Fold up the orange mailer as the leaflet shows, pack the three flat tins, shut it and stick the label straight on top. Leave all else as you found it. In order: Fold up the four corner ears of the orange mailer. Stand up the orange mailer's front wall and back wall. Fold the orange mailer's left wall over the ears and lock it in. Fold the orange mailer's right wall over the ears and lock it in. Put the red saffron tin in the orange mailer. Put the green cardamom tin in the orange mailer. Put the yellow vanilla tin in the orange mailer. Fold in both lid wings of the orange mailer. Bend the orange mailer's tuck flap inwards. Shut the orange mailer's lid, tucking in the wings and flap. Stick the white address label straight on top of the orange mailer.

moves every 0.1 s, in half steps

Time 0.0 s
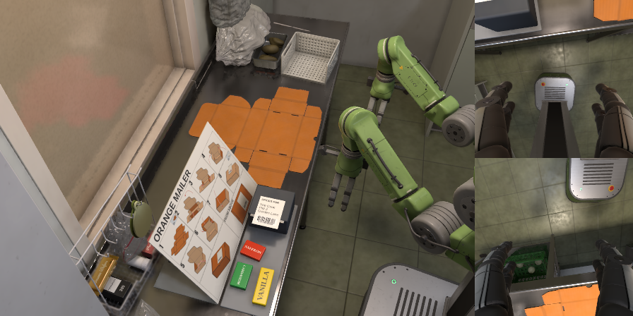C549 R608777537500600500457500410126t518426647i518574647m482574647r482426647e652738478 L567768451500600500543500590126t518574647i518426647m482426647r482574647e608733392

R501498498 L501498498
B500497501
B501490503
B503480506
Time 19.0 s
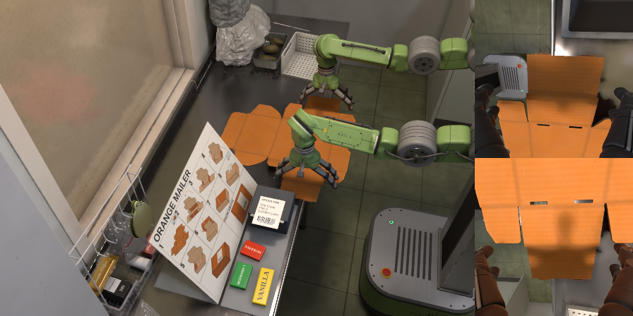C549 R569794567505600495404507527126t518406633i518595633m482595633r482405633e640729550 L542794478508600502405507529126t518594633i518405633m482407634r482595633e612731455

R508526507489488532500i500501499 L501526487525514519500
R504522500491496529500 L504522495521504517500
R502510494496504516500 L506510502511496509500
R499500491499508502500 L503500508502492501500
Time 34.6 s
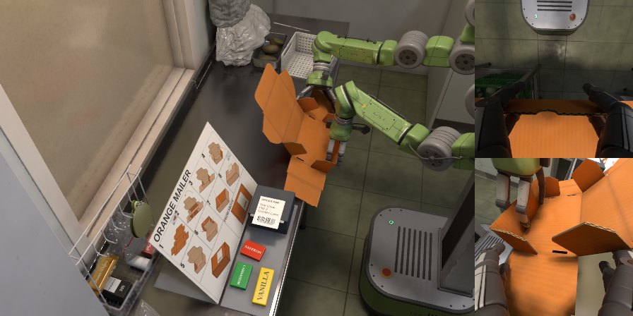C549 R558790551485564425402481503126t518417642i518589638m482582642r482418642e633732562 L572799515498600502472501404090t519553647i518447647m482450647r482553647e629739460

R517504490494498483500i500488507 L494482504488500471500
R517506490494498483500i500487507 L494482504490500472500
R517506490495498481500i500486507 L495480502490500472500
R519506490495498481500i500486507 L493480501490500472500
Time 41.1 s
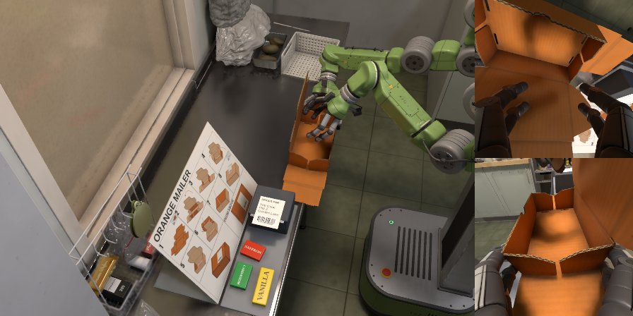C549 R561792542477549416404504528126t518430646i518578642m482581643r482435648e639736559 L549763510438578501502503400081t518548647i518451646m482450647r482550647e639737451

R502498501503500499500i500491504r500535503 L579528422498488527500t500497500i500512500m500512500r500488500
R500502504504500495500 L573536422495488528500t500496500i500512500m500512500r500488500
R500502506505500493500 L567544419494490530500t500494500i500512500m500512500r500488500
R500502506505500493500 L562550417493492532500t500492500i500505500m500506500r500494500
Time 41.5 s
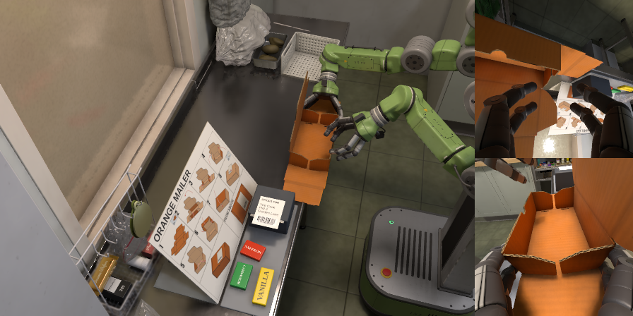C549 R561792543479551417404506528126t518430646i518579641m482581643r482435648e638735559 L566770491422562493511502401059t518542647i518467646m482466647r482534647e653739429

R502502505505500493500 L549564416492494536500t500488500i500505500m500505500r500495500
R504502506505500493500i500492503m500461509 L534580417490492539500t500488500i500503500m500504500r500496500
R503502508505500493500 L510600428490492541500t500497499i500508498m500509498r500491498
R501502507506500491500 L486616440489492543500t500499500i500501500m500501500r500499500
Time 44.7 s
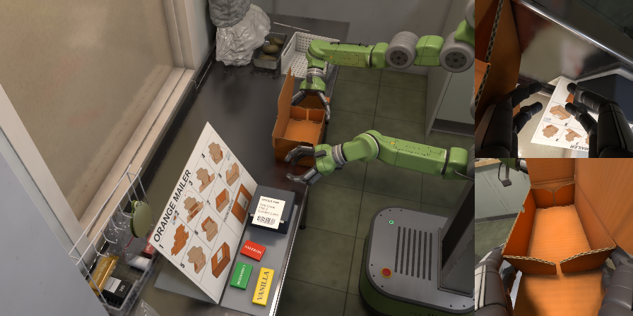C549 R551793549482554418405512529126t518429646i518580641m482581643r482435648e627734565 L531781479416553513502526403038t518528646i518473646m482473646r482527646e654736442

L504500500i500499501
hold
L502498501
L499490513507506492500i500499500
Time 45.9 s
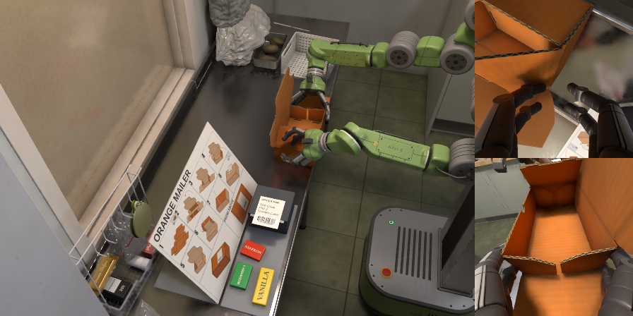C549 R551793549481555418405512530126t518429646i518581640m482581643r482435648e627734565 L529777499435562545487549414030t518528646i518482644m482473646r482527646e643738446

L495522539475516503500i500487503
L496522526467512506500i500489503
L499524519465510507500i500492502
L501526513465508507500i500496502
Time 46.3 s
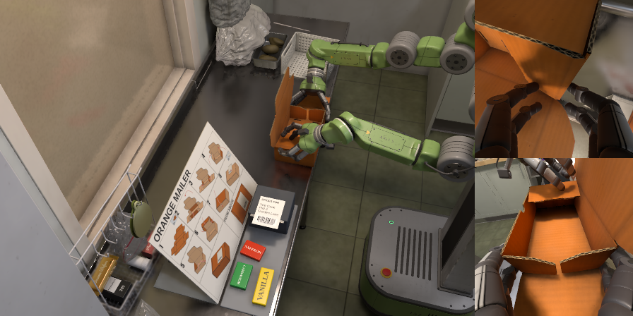C549 R551793549481554418405512530126t518428645i518581640m482581643r482435648e627734565 L528781506437568538476530408044t518528646i518468647m482473646r482527646e638739449

L501526509464504509500i500499501
L502526505464504509500t500499500i500502500m500501500r500499500
L502524505466504510500i500504499
L501516503476502505500
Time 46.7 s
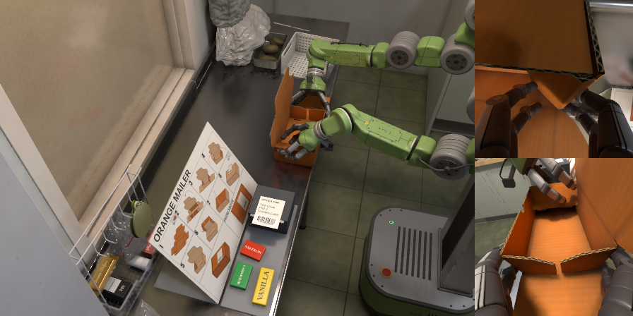C549 R551793549481554418405512530126t518428645i518581640m482581643r482435648e627734565 L528786508434571523471505404044t518528646i518467647m482473646r482527646e635740451

L503508499490500503500
Li500501500
hold
Rt501509503i500490505m500449509r500542502 Lt500497499i500503499m500503499r500496499
Rt501514504i500483507m500442508r500549500 L502506496500500500500t500490497i500514497m500514496r500485496
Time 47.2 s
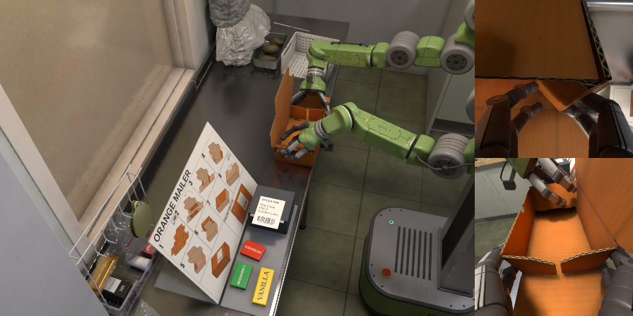C549 R551793549481554418405512530126t518428645i518581640m482581643r482435648e627734565 L528787508433571521471501404043t518528646i518468647m482473646r482527646e635740452

Ri500481506r500550499 L500508494503500499500t500489497i500515497m500515496r500484496
Ri500482506 L500508494505500498500t500489497i500516496m500513496r500483495
Rr500548500 L502508494507500499500t500490498i500514497m500508498r500484496
Rt500506502i500493503m500452509r500539502 L503508497507500499500t500491497i500513496m500506498r500485495
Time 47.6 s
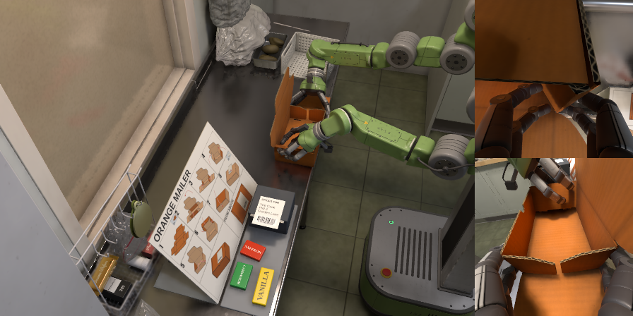C549 R551793549481554418405512530126t518429645i518579641m482581643r482435648e627734565 L528787507434571523471504404029t518521645i518476645m482489642r482520645e635740451

Rt500500501i500501501m500467509r500526504 L503510497507500499500t500491497i500513496r500485495
Rt500497500i500505499m500477508r500517503 L504510495508500497500t500491497i500513496m500504499
Ri500503499m500474508r500519503 L503510493510500496500t501491497i500512496m500504498r500486495
Rt500511503i500487505m500460509r500534502 L503510493513500495500t501491497i500510497m500507497r500487495
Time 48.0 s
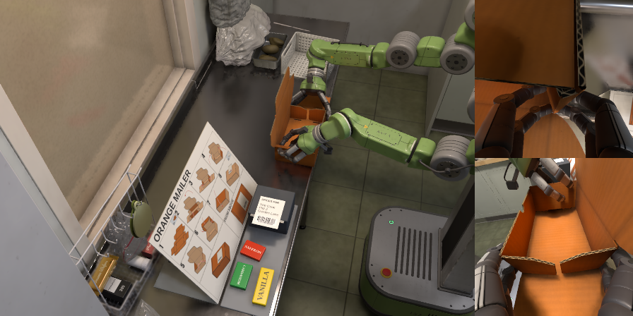C549 R551793549481555418405512530126t518423644i518584639m482581642r482434648e627734565 L527787506435571527472510405018t518517643i518482644m482491642r482514643e635740451

Rt500523505i500471509m500445508r500550499 L504510491513500495500m500510495r500487495
Ri500472509m500443508r500551499 L502512490513498495500t500492498i500507498m500512494
Rt501519505i500474508m500442507r500552499 L502512490513498495500t500491497i500507497m500515492r500488495
Rt501510503i500484506m500454509r500541501 L502510490510498496500i500508497m500518491
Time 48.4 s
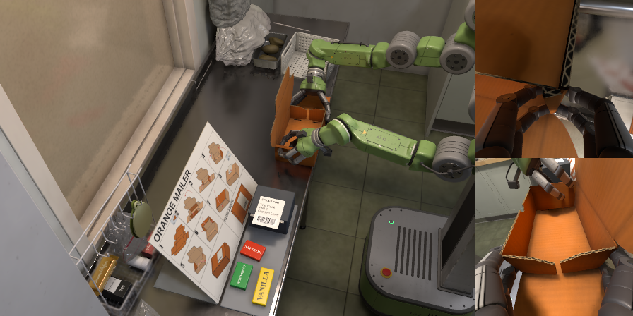C549 R551793549481555418405512530126t517431645i518579641m482581643r482435648e627734565 L527788505437570533472519406013t518515643i518485643m482488642r482510642e636740450

Rt501501501i500496503m500467509r500528503 L502510490508498497500t501491496i500509496m500520489r500489495
Rt501496499i500504499m500475508r500518503 L502508490506498496500t501490496m500522488r500489495
Rt501494499i500507498m500482507r500513503 L503506493506498496500t501490496i500507497m500524487r500489495
Rt500502501i500498501m500470508r500524503 L503506493508498497500t501490496m500525485r500488494
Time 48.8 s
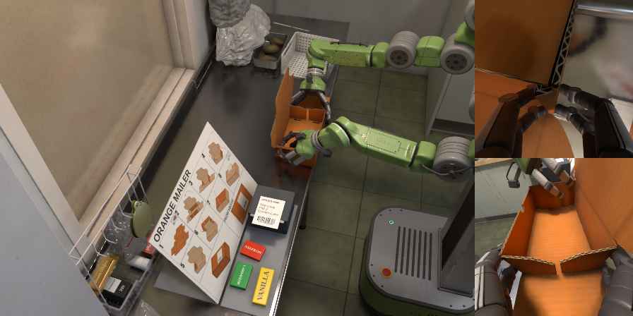C549 R551793549481555418405512530126t518424644i518584639m482581643r482434648e627734565 L527788504438569536472524407008t518514642i518490642m482488642r482509642e636740449

Rt500514504i500483506m500458509r500538502 L501506492t500489496i500506498m500526484r500487494
Rt500522505i500466510m500447508r500548500 L501504492508498497500t500488495i500506498m500528483r500487494
Rt500520505i500469509m500445508r500551500 L501504492508498497500t500487494i500507497m500529481r500486493
R503502499t500515504i500476508m500451508r500546501 L501502492508496497500i500507497m500531480r500485493
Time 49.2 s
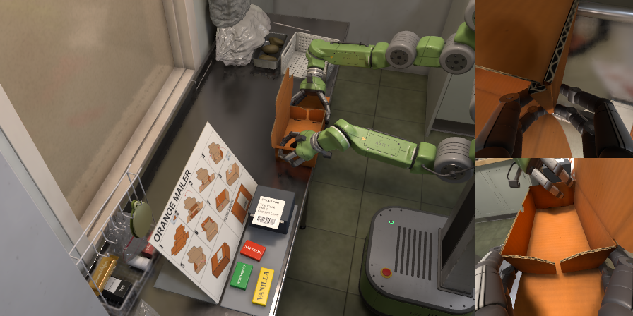C549 R551793549481555418405512529126t518430645i518578641m482580643r482435648e627734565 L527788504439569539471527408006t518514642i518491642m482488642r482508641e636741449

Rt500505503i500489505m500463509r500533503 L499502491508496497500t501486494i500508496r500485492
Rt501498500i500499501m500474508r500522503 L499502491507496499500m500529481
Rt501495499i500504499m500480507r500515503
Rt501498499m500477507r500518503 Li500506497r500487493
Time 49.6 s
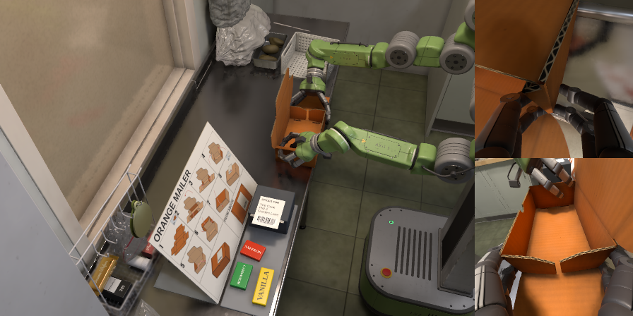C549 R551793548482555418405512529126t518425644i518582640m482581643r482434648e627734565 L527788503439568541472529409005t518513642i518492642m482486642r482506641e637741449

Rt500509503i500488505m500464509r500532503 Lm500531479
R501498498500500500500t500521506i500471509m500449509r500547501
Rt500519505m500449508r500548500
Ri500476507m500448508r500549500 Li499506498m500532479
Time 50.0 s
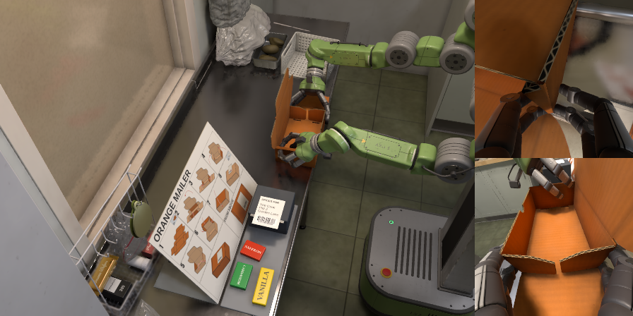C549 R551792548482554418405511529126t518429646i518578642m482580643r482435648e627734565 L527788503439568540472529409005t518513642i518492642m482487642r482506641e637741449

Rm500449508
Rt500513504i500479507m500455509r500545501 L501500498t501488495i499504498m500530480r499489494
Rt500506502i500491504m500480507r500520503 L502500501493498501500t501492497i499499500m500525484r499494497
R503502499t501500500i500500501m500501500r500499500 L505500504475498507500t501495498i499494502m500521488r499497499
Rt500499500i500501500m500501499 L503502508466496519500t500496499i499492503m500518491r499499500
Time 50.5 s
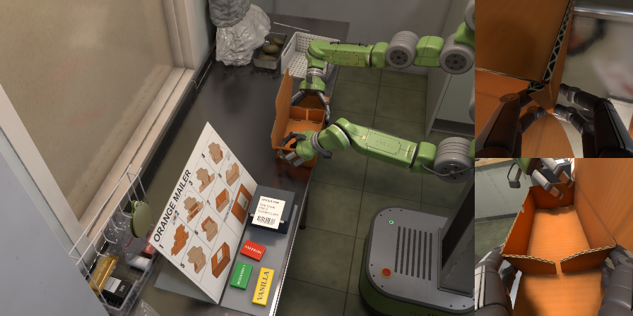C549 R551793548482554418405512529126t518428645i518580641m482582643r482434648e627734565 L527788503437570534471520406007t519513642i518489643m482488641r482509642e636740449

Rt500499501i500500501m500501499r500498501 L499504508468496530500t500497500m500515493r499498500
Rt500499501i500500501m500501499r500499501 L499506508481498527500t500500501i500507496m500515493r499499500
Rt500498500i500501501m500503498r500497500 L500508504493498517500t500501501i500508495m500512494r499497499
R502500505t500493496i500503499m500508494r500489495 L499508502500500511500i500506497m500510495
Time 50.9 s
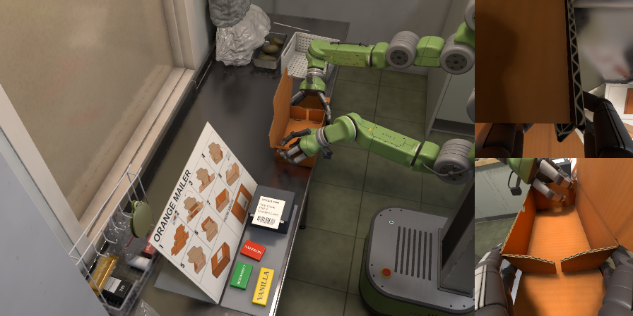C549 R551793548482555418405512529126t518424645i518585639m482584641r482431648e627734565 L526788504426564523471500404011t519514643i518487643m482493640r482513644e638743449

R504502512t500493496i500499501m500506495 L502508501503500508500i500500499m500508496
R504500512501500498500t501494497i500496503m500502498r500491495e500506506 L503514499504500506500i500498501e503504497
Ri500494504m500498501r500495497e501504503 L503520499502500505500m500507496e505508498
R502498501i500496502m500499500 L502526496501500507500r499496499
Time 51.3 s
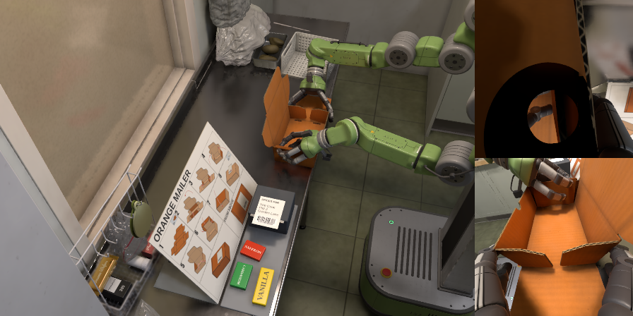C549 R551793550482555418405513530126t519416640i518586640m482589637r482420643e627735566 L526788505422558523471500404011t518515644i518487642m482493640r482514643e639744449

Rt500502501i500498500m500496503 L502530496502500505500t501500500i500502499m500506497r499497500
R500500500t500501501i500499500 L501534498t500499500
L502538496500500496500t500497499m500499503r500492497
Ri500501500m500496503 L502542496498500495500r500491496
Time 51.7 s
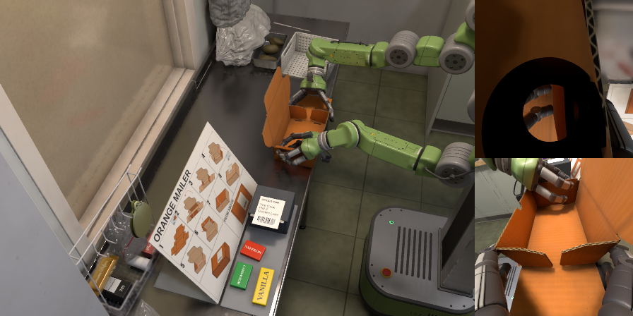C549 R552793550482555418405513529126t519416641i518585640m482586639r482419642e626734566 L526790505420555524471500404011t519516644i518488642m482494639r482515644e639745449

Rt500502501i500498501m500499501r500502501 L500544494498500495500t500490498i500507499m500506501r500485495
Rt500508503i500490505m500492504r500510504 L502544494t500491498
Rt500513505i500481508m500485506r500518507 Lm500508498
Rt500514505i500479507m500481506r500520506
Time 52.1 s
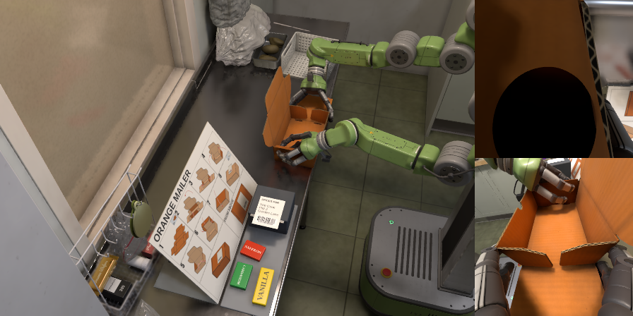C549 R552793551482555418405512529126t519419642i518583641m482580642r482424645e627734566 L526791505422559522472499404005t518513644i518492642m482492642r482513643e638745450

Rt500508503i500486505m500491503r500510503
Rt500505503i500493504m500495503r500504502
Rt500502502i500498502m500499502r500500501 L502542496503502499500t501494498i500502499m500507498r500488496
Rt500501501i500500501m500500501r500499500 L504546495502502496500i500501499m500506498r500489497
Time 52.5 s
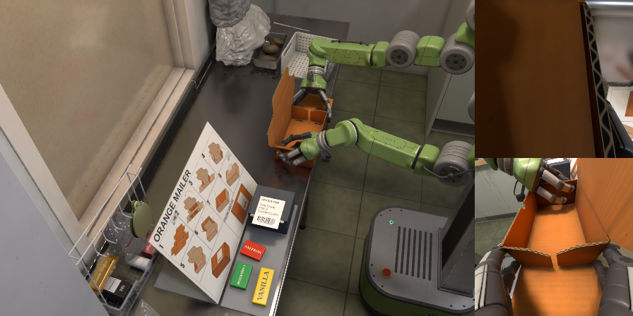C549 R552792551481555419405512530126t519425645i518576645m482574646r482433648e627734566 L526791505422559522472499404005t518513644i518492642m482492642r482513644e638745450

Rt499500500i500501500m500501499r500497499 L507552494500502494500t501495498m500505498r500490497
Ri500501500m500502499r500496499 L507556494499502493500i500500499
Rt500499500r500495499 L507558494499502493500i500499500m500504499r500490497
Ri500501500m500502499r500496499 L507554494
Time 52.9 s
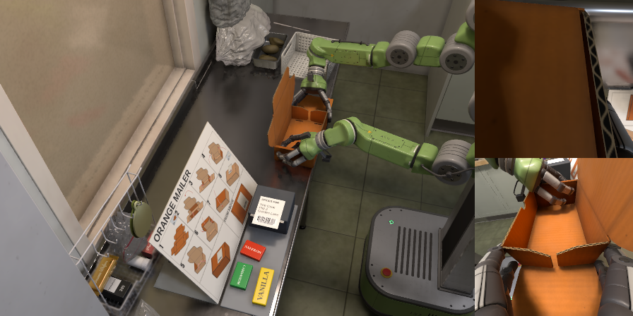C549 R552792551482555418405512530126t518423645i518579644m482576645r482428647e627734566 L526793505425563521472499404006t518514645i518492641m482492642r482513644e637744450

Rm500503499r500497499
Rm500502499r500498499 Lt500495498m500504499r500491497
Rm500502499
Rm500500499 Lt500488495i500509496m500513494r500482492
Rt500501500m500499500r500501500 Lt501479489i500522488m500525485r500469482
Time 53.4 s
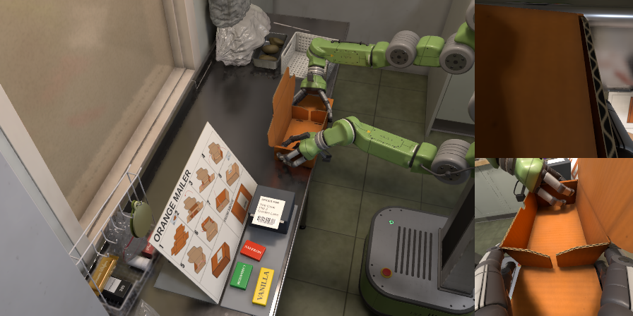C549 R552793551482555418405512529126t518422644i518580644m482578644r482425646e626734566 L526793505426564521472499404006t517514644i518492641m482492642r482513644e636744451

Rt500499499i500501499m500500501r500501500 Lt501475486i500526484m500530480r500464477
Rt500498499i500502499m500502500r500499500
Rt500497499i500503498m500502499r500497499
Rt500497498i500504497m500503497r500496498
Rt500493495i500507495m500508494r500490494
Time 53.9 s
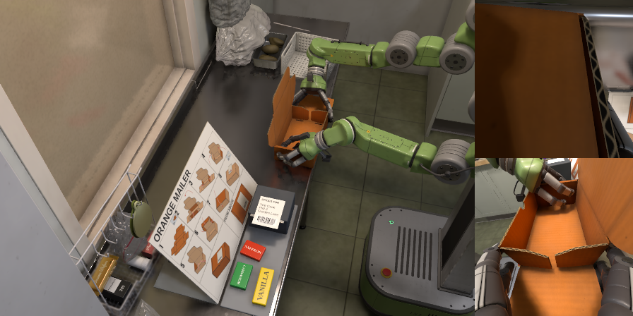C549 R552793550482555418405512529126t518418642i518583641m482580642r482423645e626734566 L526793505426564521472499404003t518513644i518494641m482493642r482512644e636744451

Rt500495496i500504497m500508495
Rt500497498i500502499m500505497
Rm500501500
R499494513502500501500m500499501
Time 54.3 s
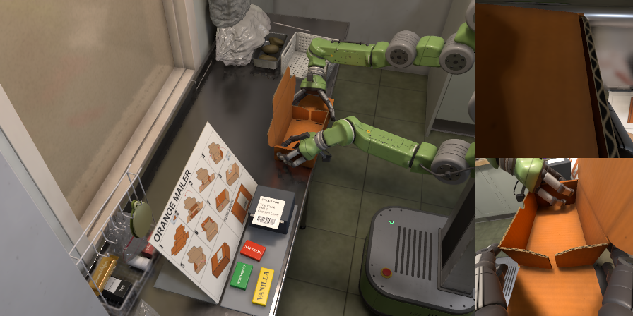C549 R552793551482555418405512529126t518414639i518586639m482587639r482415640e626734566 L526793505426564521472499404003t518513644i518494641m482493642r482512644e636744451

R508480540504500500500t500501500i500499500e507494514
R520470551513500499500e520494508 L505538493
R537468537531496498500 L502526494504502506500
R549468518547494495500 L500512496
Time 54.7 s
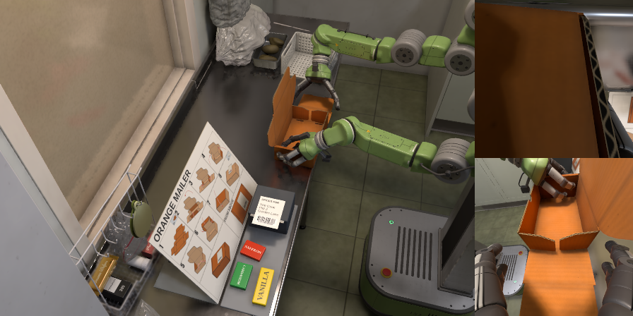C549 R557787559483564425405509530126t518415639i518585640m482586639r482415640e631733566 L526793505426564521472499404003t518513644i518494641m482493642r482512644e637743451

R555468509554494496500t500500501 L498498495
R545472507545494497500 L497490497505502509500
R524484503523496496500
R509494499507498499500 L501494498
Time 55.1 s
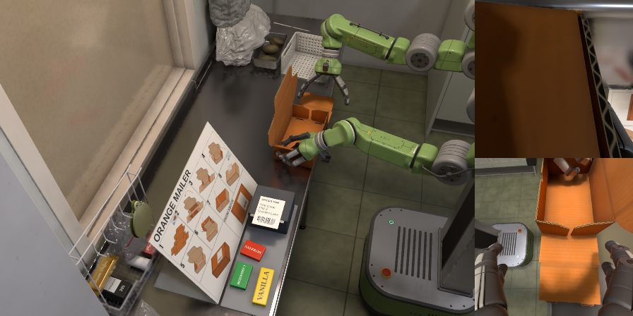C549 R565783562487584447404503529126t518415640i518585639m482586639r482415640e641732558 L526792505425562523471500404003t518512644i518493641m482493642r482511643e637743450

R503500499
L502498501
R503500499
hold
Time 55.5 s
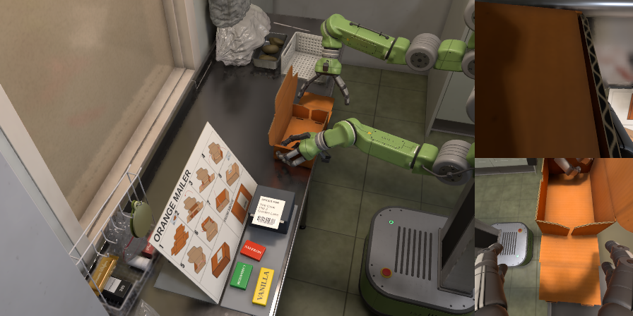C549 R565783562487584447404503528126t518415640i518585639m482586639r482415640e641732557 L526792505424561523471500404003t518512644i518493641m482493642r482511643e638744450

R504500500
hold
hold
hold
R508482486520494499500t500506504i500497503m500495504r500506504
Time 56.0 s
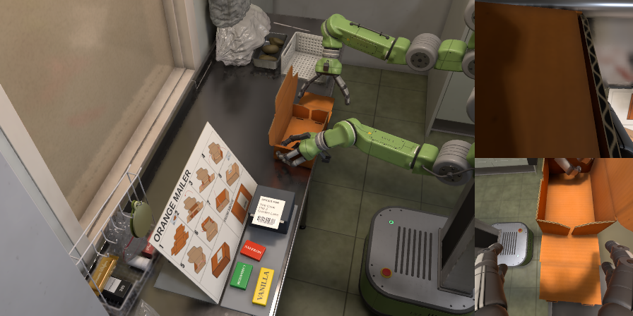C549 R566783562487584447404503528126t518415640i518585639m482586639r482415640e641732557 L526792505424561523471500404003t518512644i518493641m482493642r482511643e638744449

R517466474541486500500t500512506i500491506m500490506r500512506
R525460469549482501500t500513506i500489507m500487507r500513506e526504457 Le500498500
R532466470548480500500t500510503i500487505m500486504r500512504e527518461 Le500496500
R545478475546476499500i500487502m500488502r500509501
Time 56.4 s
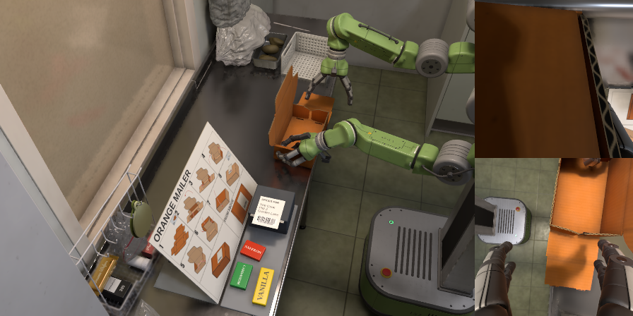C549 R569777558491595471402496519126t518427646i518577645m482576645r482426646e647733549 L526792505424561523471500404003t518512644i518493641m482493642r482511643e638743449

R558490478545474501500t500503500i500489501m500489501r500512501 L503498499
R568498480545472501500t500502500i500488500m500488500r500512500 L513498495500496500500
R573500480545472501500t500504500i500488500m500489500r500512500 L526500489500494500500
R574502478543472500500t500509500i500489500m500489500r500511500 L531500487500494500500
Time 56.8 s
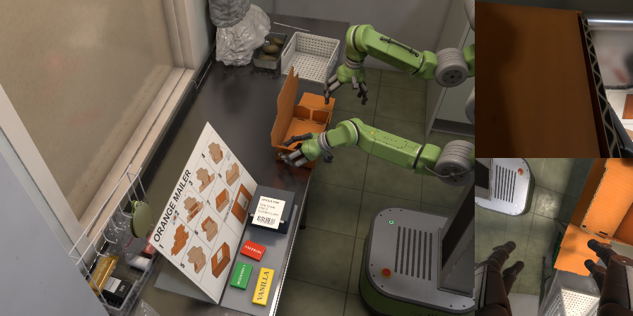C549 R583775554491599507400492495111t518433647i518559647m482558647r482442647e662737542 L528792504424561521473500404003t518512644i518493641m482493642r482511643e640743448

R572504477543472500500t500510500i500489500m500489500r500512500 L531500487500496500500i500526483
R568506480543472500500t500510500i500488500m500488500r500512500 L529500488502496501500
R567508484544472503500t500509500i500488500m500489500r500512500 L529498488502494501500
R562514491543474505500t500509500i500488500m500488500r500512500 L531500487501494498500
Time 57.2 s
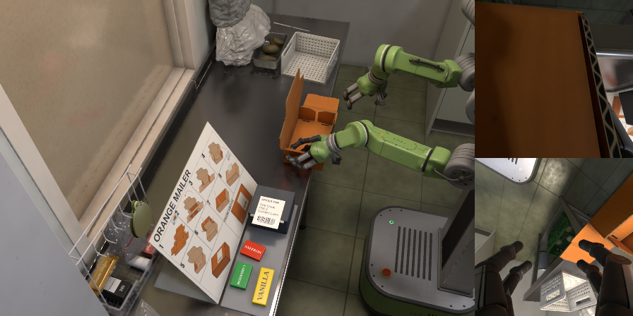C549 R598775550485592536404495472084t518445647i518545647m482545647r482456647e679742543 L534792501423561519477500403003t518512644i518493641m482493642r482511643e645743445

R553522498544476509500t500509500i500488500m500488500r500512500 L529502486500494500500
R539534505544478514500t500510500i500488500m500488500r500512500 L518506492501496503500
R524544514543478517500t500510500i500489500m500490500r500505500 L508512497500500504500
R512554524541478521500t500510500i500495500m500495500r500505500 L503512499501500503500
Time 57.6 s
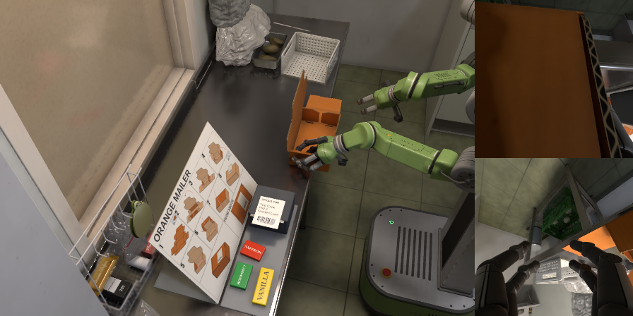C549 R606781552469574559411498455058t518457647i518532647m482531647r482469647e691746553 L538792499421560517479500402002t518512644i518493641m482493642r482511643e648743443

R501560530540480525500t500511500i500496500m500496500r500504500 L503514499
R495564535541480527500t500512500
R492568536541480527500t500507498i500487497m500487497r500512497
R491568537538480528500t500502500i500499500m500499500r500501500
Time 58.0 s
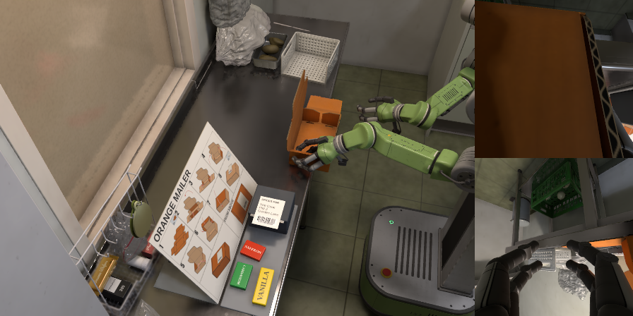C549 R605794559448547571419498442039t518471647i518526646m482526646r482474646e696749562 L538792499422560517479500402002t518512644i518494641m482492642r482511643e648743443

R491568537538480528500t500502500
R493568538538478528500
R494564536537480526500
R495542522522488515500
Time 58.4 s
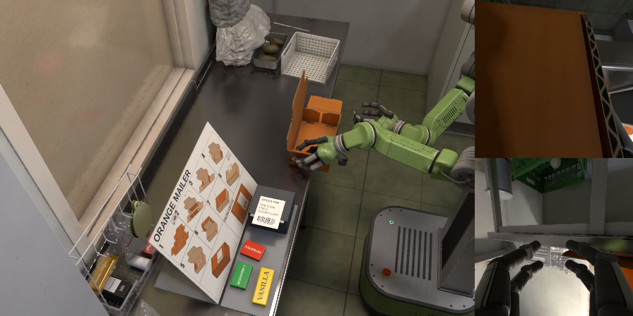C549 R603807567431514571429501430039t518472647i518527647m482527647r482473647e696755561 L538792499422560517479500402002t518512644i518494641m482492642r482511643e648743443

hold
R499502502
R502500501500500500500
R500500500
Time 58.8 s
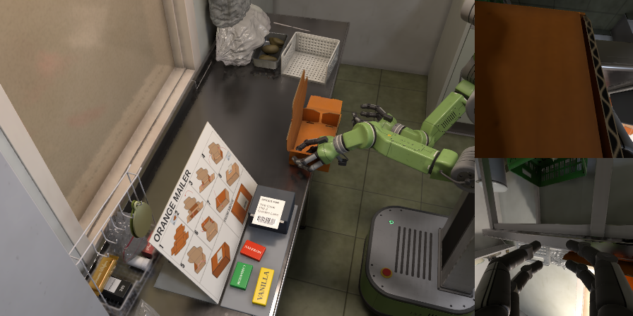C549 R603809568429510570430501428039t518473647i518527647m482527647r482473647e696756560 L538792499422560517479500402002t518512644i518494641m482492642r482511643e648743443

hold
hold
L499516502501500498500
L497520507500500496500
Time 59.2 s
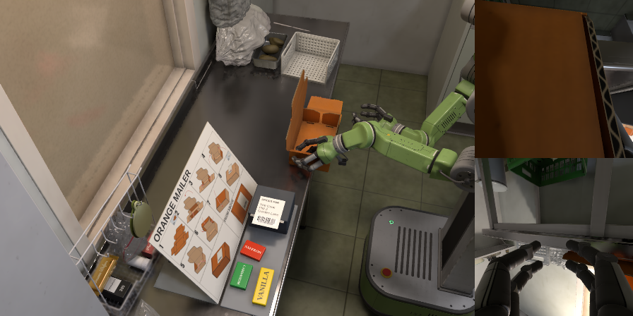C549 R603809568429510570430501428039t518473647i518527647m482527647r482473647e696756560 L538792499423561517479500402002t518512644i518494641m482492642r482511643e647743443

L494524509498498495500
R495500502 L494526510498498495500
R480502511502500501500 L494528510500498496500i500524485
R461502521 L494530510500498496500
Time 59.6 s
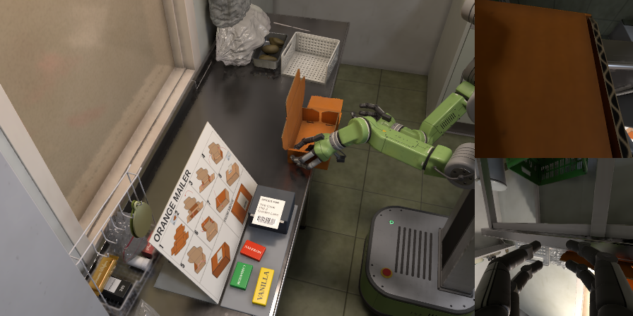C549 R600809569429509570430502429039t518473647i518527647m482527647r482473647e696756558 L537793502425565515479498402002t518512644i518494640m482492642r482511643e644742446

R453500524502500501500 L496530505
R453500524502500501500
R452500523501498503500
R454496522504498502500
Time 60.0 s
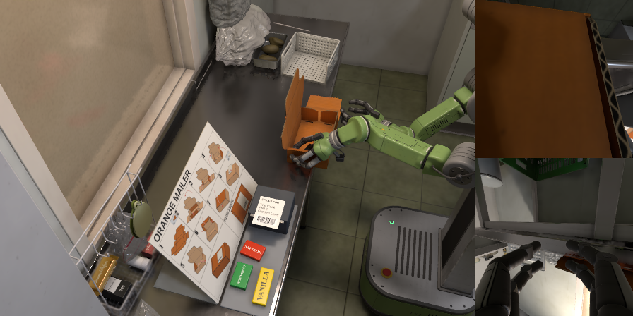C549 R591809575429506570430502428039t518473647i518527647m482527647r482473647e695758549 L537793502425565514480498402002t518512644i518494640m482492642r482511643e643743446

R471466518510500497500
R485432516518500492500
R489418517521496487500
R480420522517494485500
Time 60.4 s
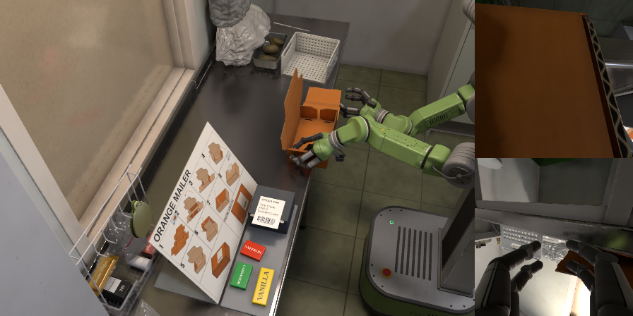C549 R588797578428503569431513428039t518473647i518527647m482528647r482473647e698756546 L536793502425565514480499402002t518512644i518493640m482493642r482512643e643743446

R462438530507494488500 L498530499
R443458533497494492500 L493530501
R430472530480494492500 L481530505497502501500
R419476519463496489500 L467530506
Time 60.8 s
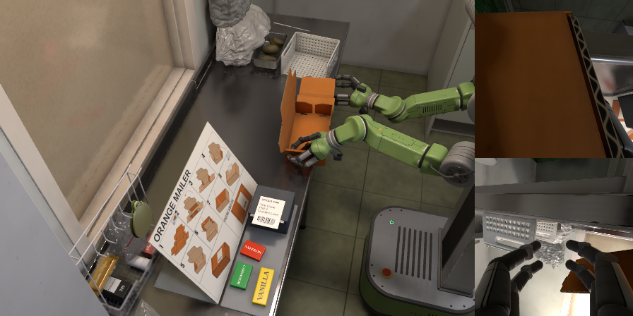C549 R576786584425513565436514424039t518473647i518527647m482527647r482473647e696754541 L534793503425565514481499402003t518510643i518491641m482495641r482514644e641743448

R413474495448492490500 L456530508499502502500
R413474471437488490500m500501499 L451530510498504504500
R418476447431484489500 L451530510
R425480435434480488500 L453530509497504503500
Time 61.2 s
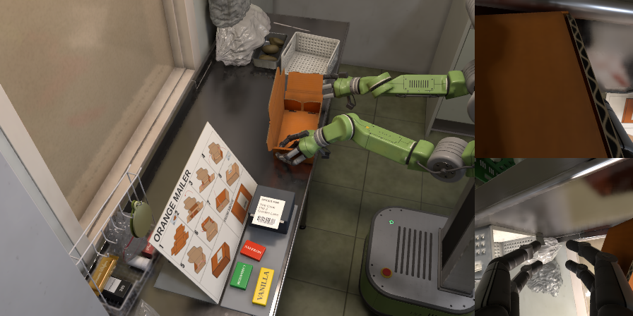C549 R561782579422540549442487419039t518473647i518527647m482527646r482473647e684745540 L525794506424564515480500402003t518510643i518491641m482495641r482514644e634744453

R451488452455484493500e461448501 L468530504e482512512
L487528499497502501500
R496502494m500500501
hold
